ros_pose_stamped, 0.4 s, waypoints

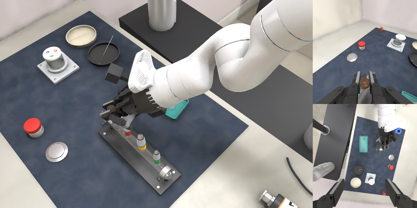R 338 -163 1192, 6 11 -99, 96 27 9, 85. L 474 -13 920, 51 -59 -63, -76 -65 0, 18. Camera 615 344 1451, -35 -46 -82, -77 64 -4
right_pose: {position: {x: 0.3376, y: -0.1630, z: 1.1920}, orientation: {x: -0.600, y: -0.798, z: -0.063, w: 0.009}}
right_gripper: {position: 0.0853}
left_pose: {position: {x: 0.4739, y: -0.0125, z: 0.9202}, orientation: {x: 0.819, y: -0.377, z: 0.394, w: 0.179}}
left_gripper: {position: 0.0176}

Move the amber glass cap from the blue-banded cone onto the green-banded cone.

right_pose: {position: {x: 0.3376, y: -0.1631, z: 1.1919}, orientation: {x: -0.600, y: -0.798, z: -0.063, w: 0.010}}
left_pose: {position: {x: 0.4730, y: -0.0130, z: 0.9248}, orientation: {x: 0.819, y: -0.378, z: 0.393, w: 0.179}}
left_gripper: {position: 0.0000}
